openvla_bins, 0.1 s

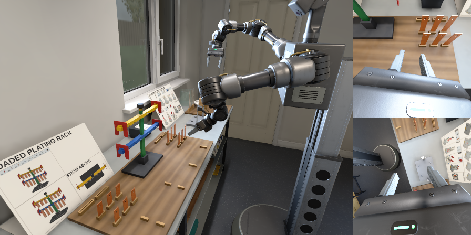R 266 -376 1496, -18 98 1, -90 -17 40, 76. L 89 86 1187, -68 54 50, 51 -15 85, 40. Base. Camera 654, 1 -93 -36

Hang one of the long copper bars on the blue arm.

128 128 128 128 128 128 177 128 127 145 135 123 129 93 128 128 128
